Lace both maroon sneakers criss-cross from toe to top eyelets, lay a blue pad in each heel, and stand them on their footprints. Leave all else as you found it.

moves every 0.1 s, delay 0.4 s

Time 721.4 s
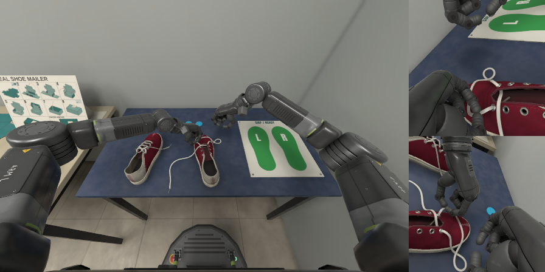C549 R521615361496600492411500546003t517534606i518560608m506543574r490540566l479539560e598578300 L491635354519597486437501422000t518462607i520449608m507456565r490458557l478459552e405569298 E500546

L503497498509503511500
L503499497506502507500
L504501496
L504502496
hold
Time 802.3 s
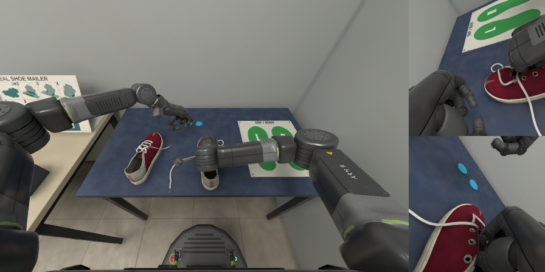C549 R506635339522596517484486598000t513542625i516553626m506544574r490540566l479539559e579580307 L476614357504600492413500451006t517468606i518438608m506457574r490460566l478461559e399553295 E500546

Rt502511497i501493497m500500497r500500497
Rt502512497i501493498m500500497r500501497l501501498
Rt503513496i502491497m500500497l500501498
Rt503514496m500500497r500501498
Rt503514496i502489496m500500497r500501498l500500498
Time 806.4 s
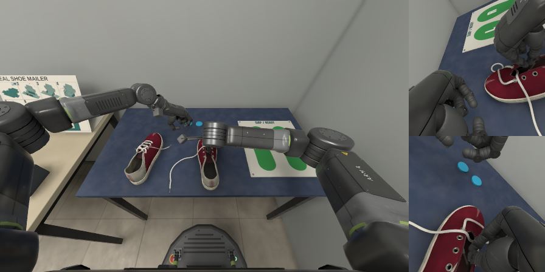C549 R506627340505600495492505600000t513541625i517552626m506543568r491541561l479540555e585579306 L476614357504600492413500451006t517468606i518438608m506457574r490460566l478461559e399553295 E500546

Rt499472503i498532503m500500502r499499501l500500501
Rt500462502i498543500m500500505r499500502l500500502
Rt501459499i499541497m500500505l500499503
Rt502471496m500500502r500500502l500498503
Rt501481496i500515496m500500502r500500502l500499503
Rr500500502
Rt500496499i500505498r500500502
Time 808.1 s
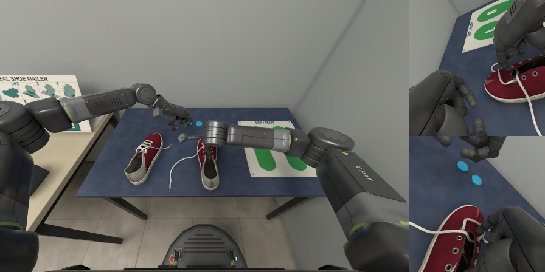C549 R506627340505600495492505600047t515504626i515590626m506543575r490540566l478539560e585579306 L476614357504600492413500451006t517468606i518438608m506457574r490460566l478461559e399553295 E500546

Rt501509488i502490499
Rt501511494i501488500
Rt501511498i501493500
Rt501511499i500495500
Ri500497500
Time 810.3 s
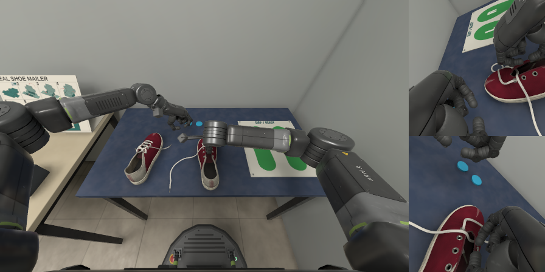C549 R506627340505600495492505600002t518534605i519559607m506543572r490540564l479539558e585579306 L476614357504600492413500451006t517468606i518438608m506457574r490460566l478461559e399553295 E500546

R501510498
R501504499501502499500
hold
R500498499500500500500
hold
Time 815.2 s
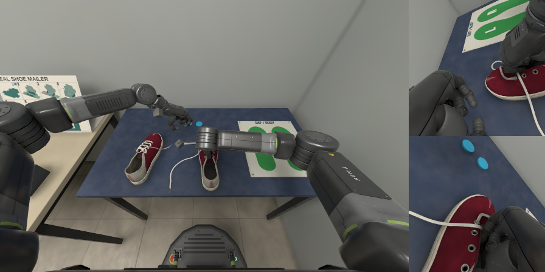C549 R507637339515598489499512599003t517533606i518560608m506543574r490540566l479539560e579582306 L476614358505600492413500451006t517468606i518438608m506457574r490460566l478461559e399554296 E500546

Rt500502500i501495499
Rt500503500i501494498
Rt500504500
Rt500504500i500495499
Rt500505500
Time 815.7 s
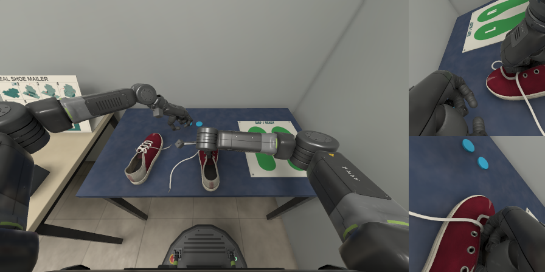C549 R507637339515598488499512599000t517538606i519554609m507543573r490540566l479539560e579582306 L476614357505600492413500451006t517468606i518438608m506457574r490460566l478461559e399553296 E500546

Rt501501498i501498498
Rt501505497i501495496m500501499r500500498l500500498
Rt501506496i501494495m500500497r500500497l501500497
R501500499m500500497
R502497499502501502500t501505498i501495497m500500497r500500497l501501497
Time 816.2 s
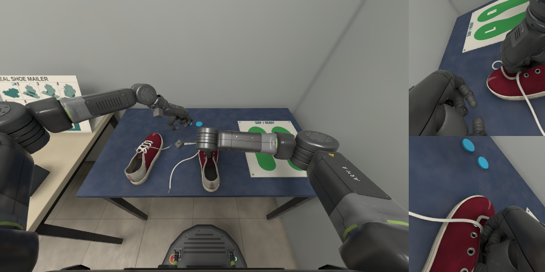C549 R507638339515598488499512599000t517540608i519551609m507543574r490540566l479539560e579582306 L476614357505600492413500451006t517468606i518438608m506457574r490460566l478461559e399553296 E500546

R502494499504502504500t501504498i501496497m500500497r500500497
R503491499504502506500r500501498
R503489499503501506500m500500498l500501499
R503488500503500506500
R502489500502500505500e509495499
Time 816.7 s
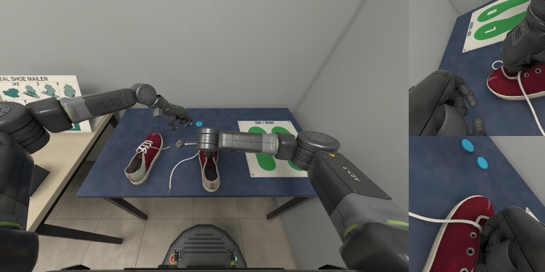C549 R507637339513599490499511599000t517539607i519551609m507543570r490540562l479539556e580582306 L476614357505600492413500451006t517468606i518438608m506457574r490460566l478461559e399553295 E500546

hold
hold
R501499499
hold
hold
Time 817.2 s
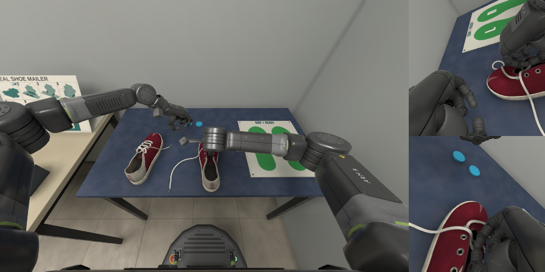C549 R508632339503600494500506600000t517539607i519552609m507543568r490541561l479541555e585581305 L476614357504600492413500451006t517468606i518438608m506457574r490460566l478461559e399553295 E500546

R500496499
R498491499
R499487500501500499500
R503486502501500497500
R511488505501502492500
R518492508502503488500
R522495509502504485500
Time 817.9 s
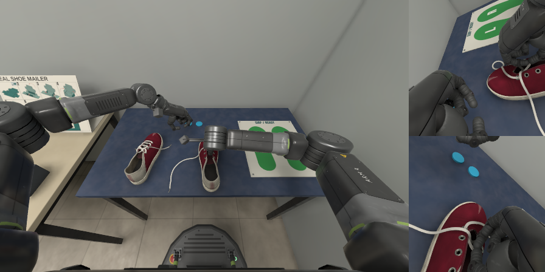C549 R508631339503600494500506600000t517539607i519552609m507543568r490541561l479541555e585580305 L476614357504600492413500451006t517468606i518438608m506457574r490460566l478461559e399553295 E500546

R524496510502504484500
R520496508502503486500
R516497506502502489500
R509498503501501493500
hold
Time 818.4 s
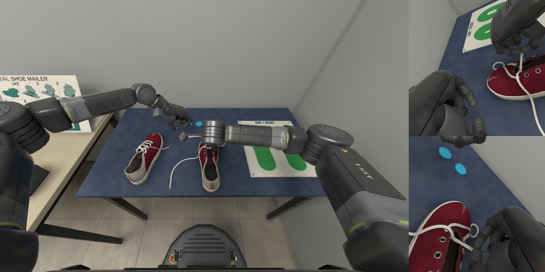C549 R514626342518598496504503600000t517539607i519551608m507543568r490541561l479541555e583576307 L476614357504600492413500451006t517468606i518438608m506457574r490460566l478461559e399553295 E500546

hold
R501499499
hold
R502498499
R510493497500501500500e508493499
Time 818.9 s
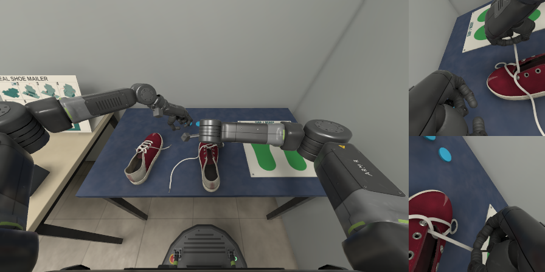C549 R521626346534594498508500600000t517539607i519551608m507543568r490541561l479541555e581574308 L476614357504600492413500451006t517468606i518438608m506457574r490460566l478461559e399553295 E500546

R519487495500502500500
R527482494500503500500
R529481492500503500500
R529480493500503500500
R529481493500503500500
R528481493500503500500
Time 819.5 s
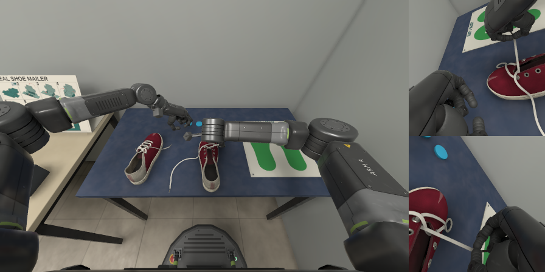C549 R525623345534594497509499600000t517539607i519551608m507543568r490541561l479541555e584571308 L476614357505600492413500451006t517468606i518438608m506457574r490460566l478461559e399553295 E500546

R528481492500503500500e525487489
R528480493e525483488
R529480493500503500500e525477487
R529480493499503500500e524479486
R528481493499503500500e522484485
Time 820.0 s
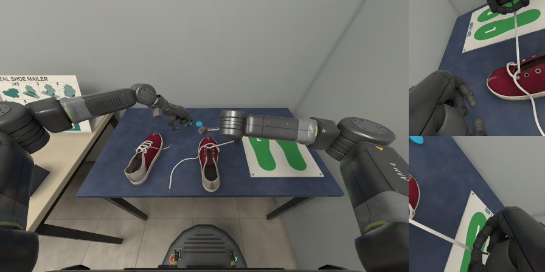C549 R539614342533594496514499599000t517539607i519551608m507543568r490541561l479541555e597567303 L476614357505600492413500451006t517468606i518438608m506457574r490460566l478461559e399553295 E500546

R523485493499502500500e519491486
R517487495500502500500
R509493497
R504496499
hold
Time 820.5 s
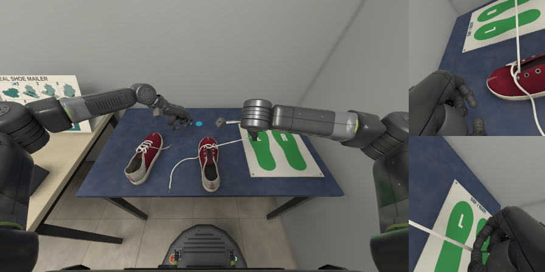C549 R553605339533594494518500598000t517539607i519551608m507543568r490541561l479541555e609558297 L476614357504600492413500451006t517468606i518438608m506457574r490460566l478461559e399553295 E500546

hold
hold
hold
hold
R498499499
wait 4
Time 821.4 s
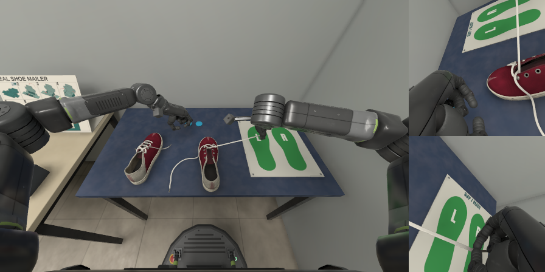C549 R558602338533594493520500598000t517539607i519551608m507543568r490541561l479541555e613556294 L476614357504600492413500451006t517468606i518438608m506457574r490460566l478461559e399553295 E500546

R506496498
R511492497
R514490497
R514490496
R514490497
R514489497
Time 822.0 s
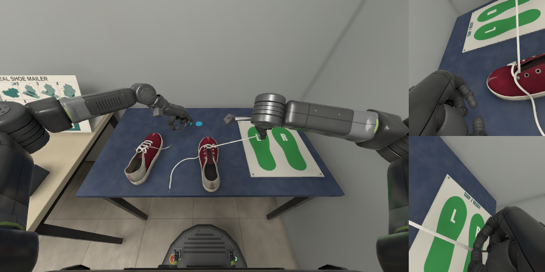C549 R558601338533594493520500598000t517539607i519551608m507543568r490541561l479541555e613556294 L476614357504600492413500451006t517468606i518438608m506457574r490460566l478461559e399553295 E500546

R513490497
R513490497
R513490497
R512491497501499500500
R508494497
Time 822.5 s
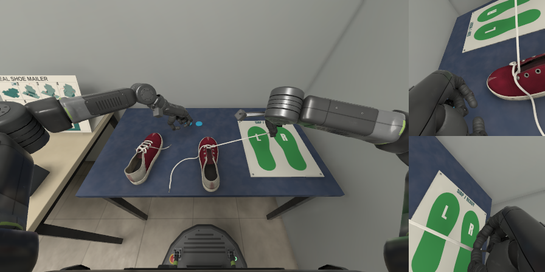C549 R565596337533594493520500598000t517539607i519551608m507543568r490541561l479541555e618554288 L475614357504600492413500451006t517468606i518438608m506457574r490460566l478461559e399553295 E500546

R503497498
hold
hold
hold
hold
